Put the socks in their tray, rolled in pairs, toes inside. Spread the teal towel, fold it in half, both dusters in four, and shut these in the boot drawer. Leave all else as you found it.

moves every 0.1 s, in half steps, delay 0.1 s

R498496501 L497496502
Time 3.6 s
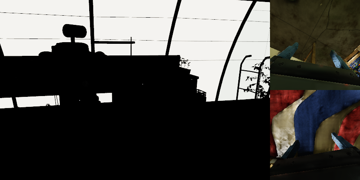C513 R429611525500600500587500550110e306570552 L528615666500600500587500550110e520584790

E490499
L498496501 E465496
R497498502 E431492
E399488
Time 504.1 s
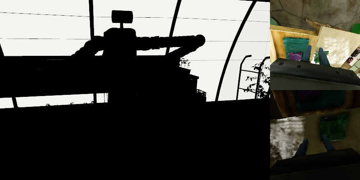C513 R502603578504600501596496528049e379541609 L565582635497593465521466408026e655488733

R533526508500520502500
R521526505500518502500
R512524503
R509526504
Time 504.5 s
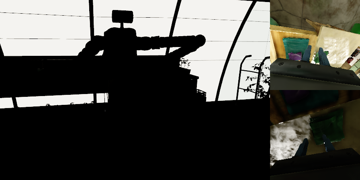C513 R509610579502600501599498515049e385544609 L565583635497593465521466408026e655488733

R503526503
R502524502
R502524502
R500522502
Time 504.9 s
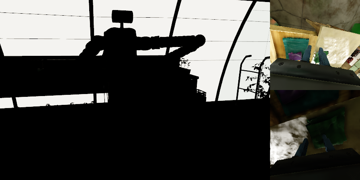C513 R510616579502600500599498515049e387547610 L565582635497593465521466408026e655488733

R498520502
R498518502
R500518502
R500516502
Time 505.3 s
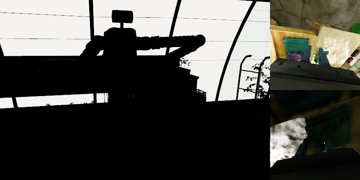C513 R510621579502600500599498515049e387550611 L565582635497593465521466408026e655488733

Re513504499
R498500502
hold
hold
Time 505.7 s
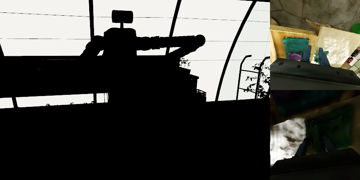C513 R510622579502600500599498515049e388550611 L565582635497593465521466408026e655488733

hold
R502500502500502500494
R503500503500502500489
R503500503
R503500503500500500495
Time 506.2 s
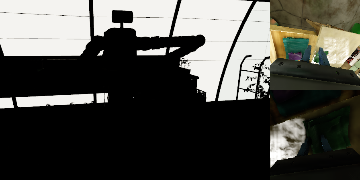C513 R511622579503600500599497515038e388550611 L565582635497593465521466408026e655488733

R505502503
R503502503498500498495
R503500503
R502500502500500498495
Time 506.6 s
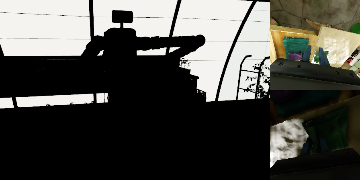C513 R512622579504600500599496515028e389550611 L565582635497593465521466408026e655488733

R503502503
R503502503500500498495
R503500503
R502502502500500498496
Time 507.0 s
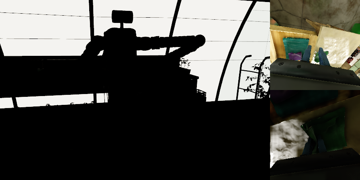C513 R514622580505600500599495515018e389551611 L565582635497593465521466408026e655488733

R503502503
R502502502500500498493
R503502503501500496493
R503502503501500496500
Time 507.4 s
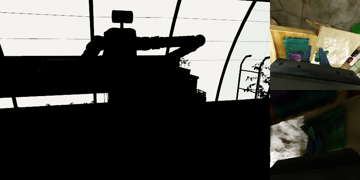C513 R515622580506600501599494515005e390551611 L565582635497593465521466408026e655488733

hold
hold
hold
R500488500
R503474503
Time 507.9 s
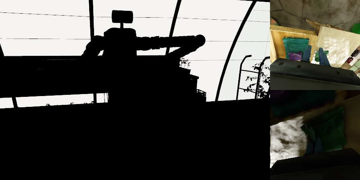C513 R515622580507600501599493515005e390552612 L565582635497593465521466408026e655488733

R505466503500500502495
R503462503e519480490
R503462503499500504500
R503466503
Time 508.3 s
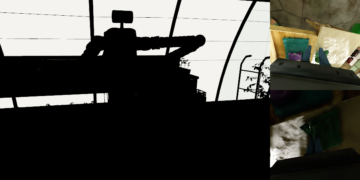C513 R517616580506600501599494515003e391547610 L565582635497593465521466408026e655488733

R502478502
hold
R498496502
hold
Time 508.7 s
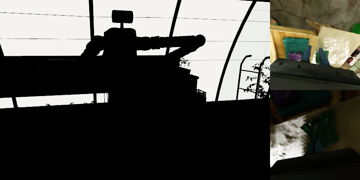C513 R517612580505600501599495515003e391546609 L565582635497593465521466408026e655488733

R500494502
R503486503
R507476504
R509470504500498500500
R511468505
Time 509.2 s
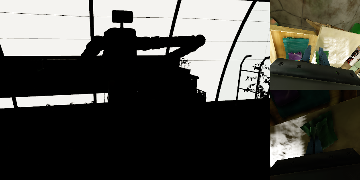C513 R519609581505600501599495515003e393545608 L565582635497593465521466408026e655488733

R511468505
R511468505500498500500
R513468507
R514468509500498502500
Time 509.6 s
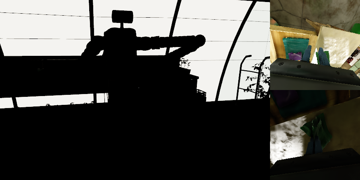C513 R522603581505600501598495517003e395542607 L565582635497593465521466408026e655488733

R514466511
R516466512e528484492
R517466514500498500500
R515466514500498502500
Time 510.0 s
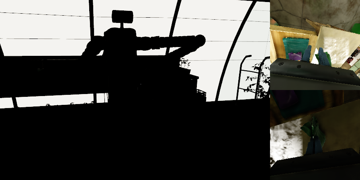C513 R525597583504600501598496517003e398540606 L565583635497593465521466408026e655488733

R508478510
hold
hold
L498496502
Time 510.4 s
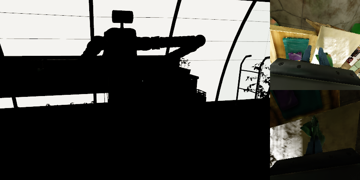C513 R527593585503600501598497518003e400538605 L565582635497593465521466408026e655488733

hold
hold
hold
hold
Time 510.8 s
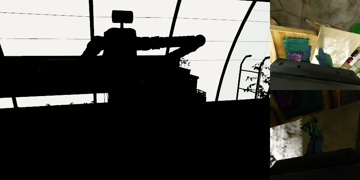C513 R527593585503600501598497518003e400538605 L565582635497593465521466408026e655488733

hold
R498496502
hold
hold
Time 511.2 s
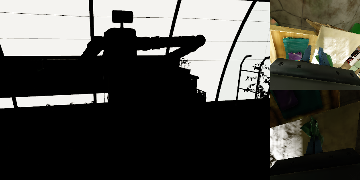C513 R527593585503600501598497518003e400538605 L565582635497593465521466408026e655488733

hold
hold
hold
hold
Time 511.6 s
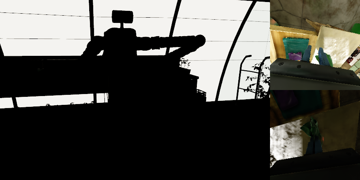C513 R527593585503600501598497518003e400538605 L565582635497593465521466408026e655488733

hold
hold
hold
hold
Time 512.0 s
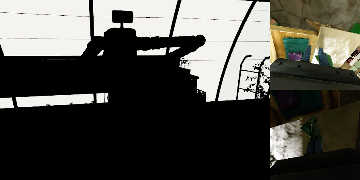C513 R527593585503600501598497518003e400538605 L565582635497593465521466408026e655488733

R505498534 L528494511502496500500
R514498565 L562490518504490501500
R519498580498498498500 L575486523506488501500
R517496578e519514504 L569486522506488501500
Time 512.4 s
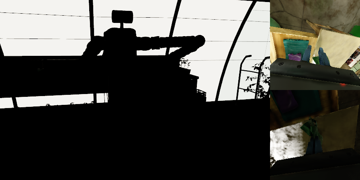C513 R529593593503600500598497518003e402540606 L573581637498594466525468409026e658490745

R514500573e519512504 L559488520506488501500
R513500571502500498500e523516505 L556488517506488501500
R513502569e523520507 L552488514506488501500
R513502567e525516506 L546490515506490499500
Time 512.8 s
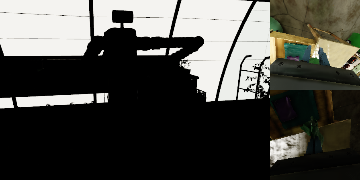C513 R533594607504600500598496519003e403542607 L585580641499595470533472410026e659491754

R515504569500500498500 L540490515506490499500
R515512569 L538490515504492499500
R515520567500500498500 L536488514504494499500
R513528567500500498500 L534490514504494499500
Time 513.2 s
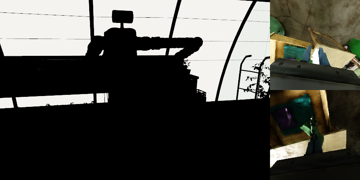C513 R537596623505600501598495518003e409547609 L596578644501597474539476411026e659493763

R514534565501500496500 L528490511504494499500
R511538558 L523490509504494499500
R507538551501500496500e517528514 L517492508504492499500
R503540542 L511494507502492498500
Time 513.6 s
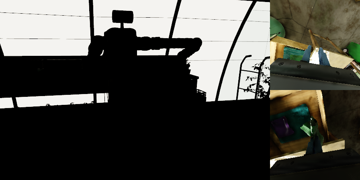C513 R540604635507600501598493518003e412554612 L602576646502597477543478412026e659494767

R499544533501500496500 L503494503
R496550526501500494500 L500496502
R495554521502500492500
R496556518502500492500
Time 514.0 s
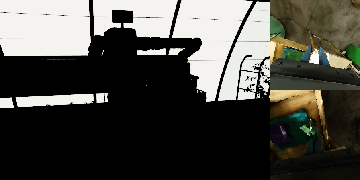C513 R540615642511599502598489518003e410561616 L603576646503598478546479414026e659494767

R497552514499500494500 L498496502
R498544510499500494500e495522513
R495534505502500492500
R490524500502500490500
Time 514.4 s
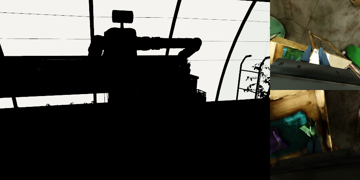C513 R540626644515599502597485518003e407567619 L603576646503597478546479414026e659493767

R484518498502500490500
R480516497500500490500
R478516497500500490500
R476516497502500490500
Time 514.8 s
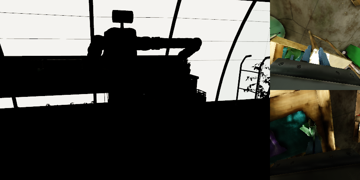C513 R537630644521598504596479518003e401569620 L603576646503597478546479414026e659493767

R476516497503500488500
R476518497503500486500
R474518496501500486500
R474518496502500484500
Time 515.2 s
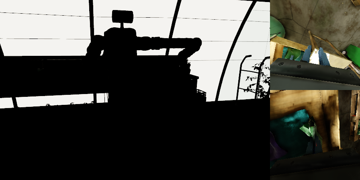C513 R532635643530595506594469517003e389573624 L603576646503597478546479414026e659494767

R474518496504500484500e456510513
R472516496503500486500
R472516496503500486500
R472516496503500486500
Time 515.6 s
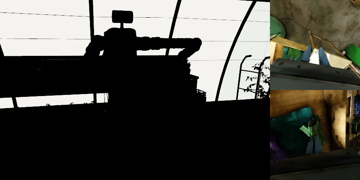C513 R526639641540592507590460517003e378575627 L603576646503597478546479414026e659494767

R472516496502500484500
R472516496501500486500
R472516496503500486500
R475514494503500486500
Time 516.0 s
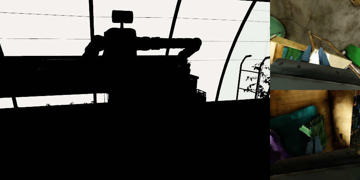C513 R521643640549587509585451516003e368577632 L603576646504597478546479414026e659494767

R472516496503500486500
R472514496501500486500
R472514496501500486500
R476512497501500488500
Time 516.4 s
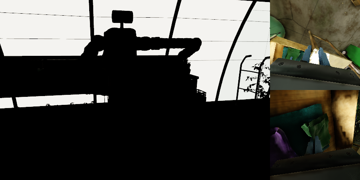C513 R515646639557582510580442515003e359578637 L603576646503597478546479414026e659494767

R484506496502500492500
R494500501
hold
hold
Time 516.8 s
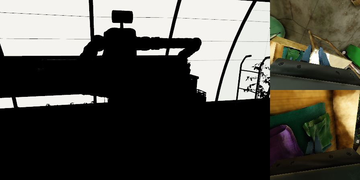C513 R513648638560579511578439514003e356578638 L603576646504597478546479414026e659494767

hold
R492498500500500498500e499492496
R486498499501500496500
R484498498499500494500
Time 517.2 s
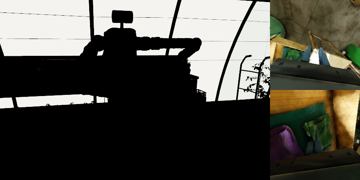C513 R512648638561579511577438514003e355577638 L603576646503597478546479414026e659494767

R488500499501500496510
R494498501501500496508
hold
hold
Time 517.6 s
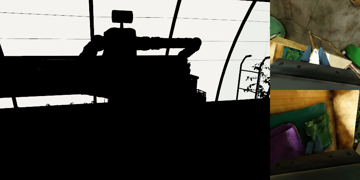C513 R510648638563577512576436514013e353577639 L603576646504597478546479414026e659494767

R500498502500500500510
hold
hold
hold
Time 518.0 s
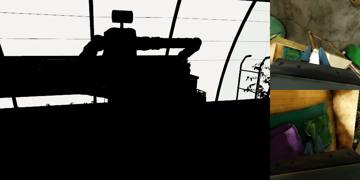C513 R511648638563577512575436514021e353577639 L603576646503598478546479414026e659494767

R498496502500500500511
hold
hold
hold
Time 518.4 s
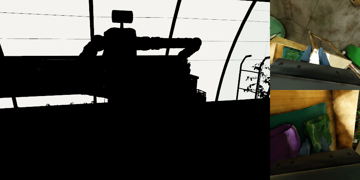C513 R510648638563577512575436514032e353577639 L603576646503597478546479414026e659494767

R490486500
R480474497
R474468496
R472466496
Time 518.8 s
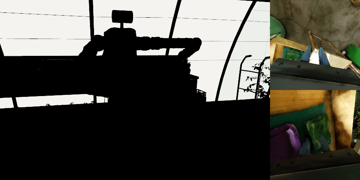C513 R508645637563577512576436514032e351576639 L603576646503598478546479414026e659494767

R472462496
R470460497498500502497
R465454502494502509500e480468487
R459452509492502517495e483468486
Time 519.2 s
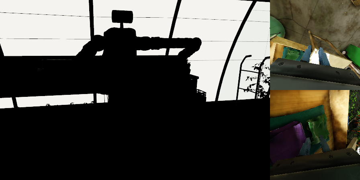C513 R501636637561579510577438515029e344569638 L603576646504597478546479414026e659494767

R453448518491504521500e482470490
R451446526489504520497e483474492
R451452534489504520500e488478491
R456460539489504520496e496484491
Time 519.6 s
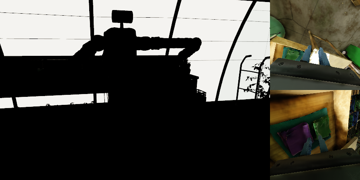C513 R491626642549587502586451516024e339564637 L603576646503597478546479414026e659494767

R462468543490502518500
R464474543490500518496
R464480549490500518500
R465482554488500518496
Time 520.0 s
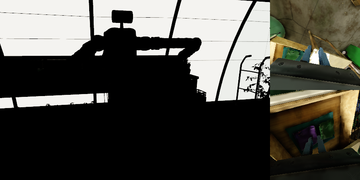C513 R484620651537593494592465519016e339562636 L603576646503598478546479414026e659494767

R465486562488500518500e518510494
R466486566488500516497e524512493
R470490569490500516500e530520495
R472494568490500516500e535526498
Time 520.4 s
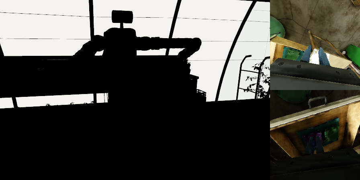C513 R477618664526596486595478521008e342565636 L603576646504597478546479414026e659494767

R483496545493500511500e527518498
hold
hold
hold
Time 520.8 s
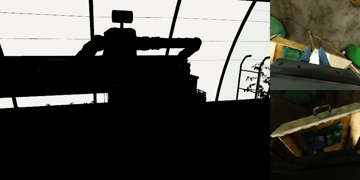C513 R475617670521596483596483522008e345568636 L603576646503598478546479414026e659494767

hold
R498498502
hold
R497500503
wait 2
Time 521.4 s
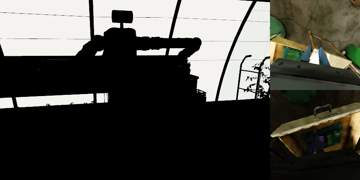C513 R475618670521596483596483522008e345568636 L603576646503597478546479414026e659494767

hold
R511502531497500503500
R525504559494500507500
R533508571494500509500e592556494
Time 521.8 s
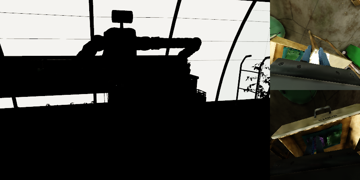C513 R477618674519596482596485522008e348570636 L603576646504598478546479414026e659494767

R529512562494502509503e585548497
R524514549496502509503
R521516535496500507503
R520522521497500505497
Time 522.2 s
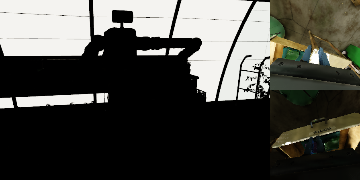C513 R483621685513597479597492521011e365581636 L603576646503598478546479414026e659494767

R520530513495500505500
R521540509495500505500
R519546508e530516505
R515546507497500503500
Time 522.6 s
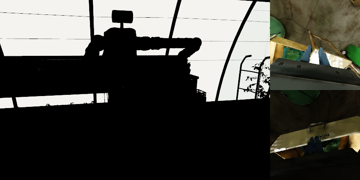C513 R487629688509597475598496522006e374587638 L603576646504597478546479414026e659494767

R511540505497500503500
R507532506497500503500
R504522501497500503500
R502510498498500502500
